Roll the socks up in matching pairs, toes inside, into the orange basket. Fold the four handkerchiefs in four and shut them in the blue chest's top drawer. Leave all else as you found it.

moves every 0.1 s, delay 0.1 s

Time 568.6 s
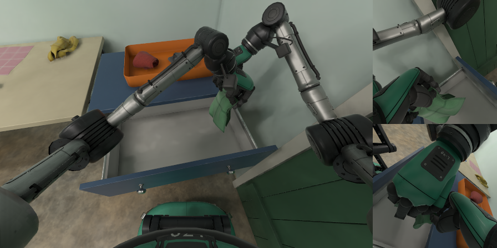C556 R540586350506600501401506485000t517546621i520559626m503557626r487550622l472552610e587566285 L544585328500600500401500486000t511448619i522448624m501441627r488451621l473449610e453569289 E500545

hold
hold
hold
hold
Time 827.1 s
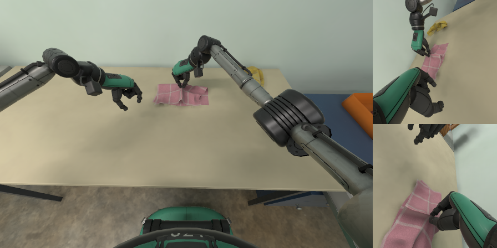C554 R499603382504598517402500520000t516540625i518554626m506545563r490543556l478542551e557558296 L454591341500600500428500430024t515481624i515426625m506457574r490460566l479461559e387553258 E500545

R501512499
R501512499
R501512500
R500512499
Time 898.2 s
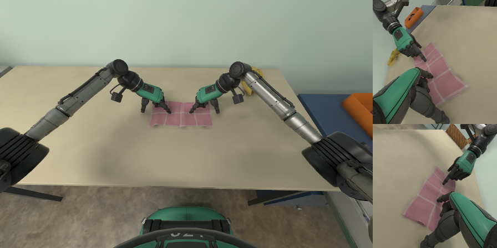C554 R524614351503600505400503501072t515488623i515607623m507543574r490540566l479539560e589574281 L472614352496600505400496500072t515512623i515394624m506456574r490460566l478460559e412568279 E500545

R497503500 L503503500
R496503500 L505503500
R495503500 L505503500
R495504500 L505503500
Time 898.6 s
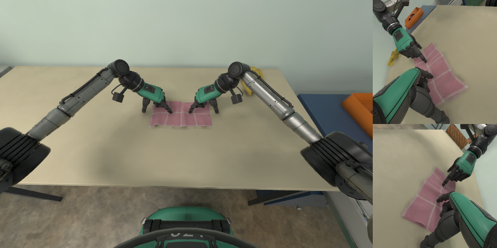C554 R523614351503600505400503501072t515488623i515605623m507543574r490540566l479539560e588574281 L473614352496600505400496500072t515512623i515394624m506456574r490460566l478460559e413568280 E500545

R495504500i501499500 L505503500
R496504500i501497501 L505503500i501501500
R496504500i501496501 L505504500
R496504500i501495502 L505504500i501500500
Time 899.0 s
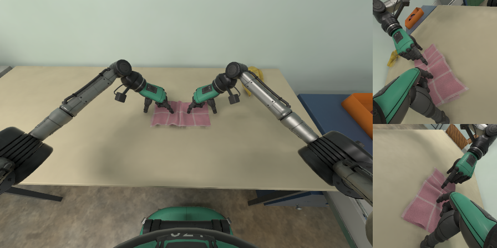C554 R520614351503600506400503501070t515488623i515603624m507543574r490540566l479539560e587574282 L475614352496600505400496500071t515512623i515395624m506456574r490460566l478460559e414568280 E500545

R495504500i501495502 L505503500
R495504500i501495502 L505503500
R495505500 L505504500
R496505500i501499500 L505504500
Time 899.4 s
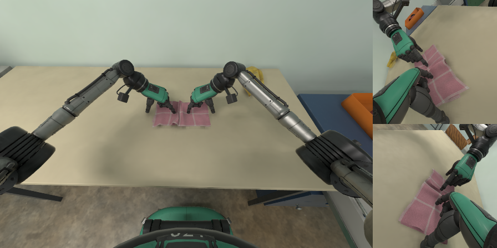C554 R518613351503600506400503501067t515488623i515595626m507543574r490540566l479539560e586574282 L477614352496600505400496500071t515512623i515395624m506456574r490460566l478460559e415568281 E500545

R496505500 L505504500
R496505500i500503500 L505503501
R495505500 L505503501i501500500
L504503500
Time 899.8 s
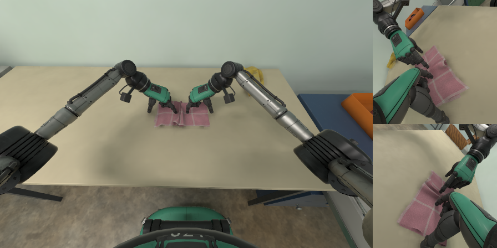C554 R516613351503600506400503501066t515488623i515594627m507543574r490540566l479539560e585574283 L479614352496600505400496500071t515512623i515395624m506456574r490460566l478460559e416569281 E500545

Ri501504499 L502504500
Ri501505498 Li501500500
Ri501506498 Li501501500
R499505499 Li501502501
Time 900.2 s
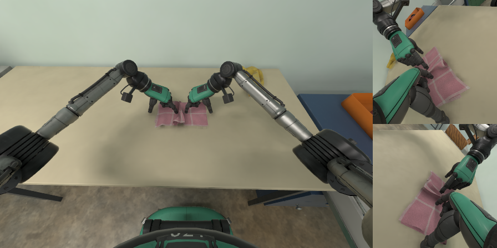C554 R516613351503600506400503501067t515488623i515597626m507543574r490540566l479539560e584574283 L479614352496600505400496500071t515512623i515396624m506456574r490460566l478460559e416569281 E500545

Ri502504499 Li501503501
Ri502502500 Li500504501
R500504500i502500500 Li500505501
Li500506502
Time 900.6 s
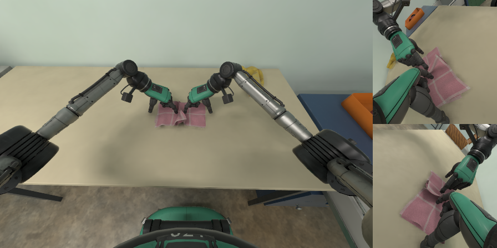C554 R516614351503600506400503501069t515488623i515600625m507543574r490540566l479539560e584574283 L480614352496600505400496500070t515512623i515397624m506456574r490460566l478460559e416569281 E500545

Ri501498501 Li501507502
Ri501497501 Li501508502
Ri501496501 Li501508502
Ri501495501 Li501508502
Ri501495502 Li501508502
Ri501494502 Li501509502
hold
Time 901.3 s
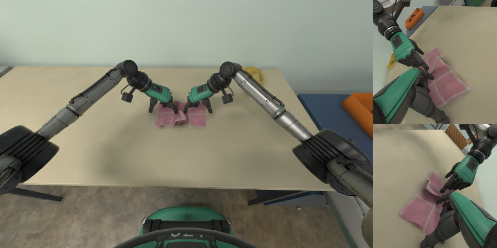C554 R516613351503600506400503501068t515488623i515599625m507543574r490540566l479539560e584574283 L480614352497600505400497500069t515512623i515400625m506456574r490460566l478460559e416569281 E500545

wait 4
Ri501496501
hold
hold
Ri501497501
hold
hold
Ri501498500
hold
Ri501499500
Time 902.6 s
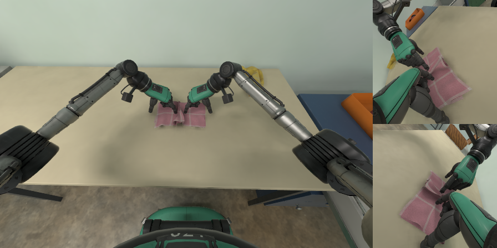C554 R515613351503600506400503501068t515488623i515598626m507543574r490540566l479539560e584574283 L480614352497600505400497500068t515512623i515402625m506456574r490460566l478460559e416569281 E500545

hold
Ri501498501
Ri501497501
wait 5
R500504500
R498504500 L499504500
R497504500i501497501 L500504500
R497504500 L501504500
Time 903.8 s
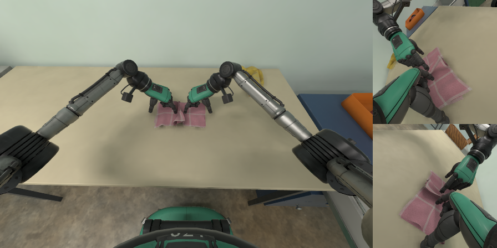C554 R515613351503600506400503501068t515488623i515598626m507543574r490540566l479539560e584574283 L480614352497600505400497500068t515512623i516402626m506456574r490460566l478460559e416569281 E500545

R497505500 L501504500i500506501
R496505500 L501504500
R497505499i501502499 L501504500
R498505500i501504499 Li501503501
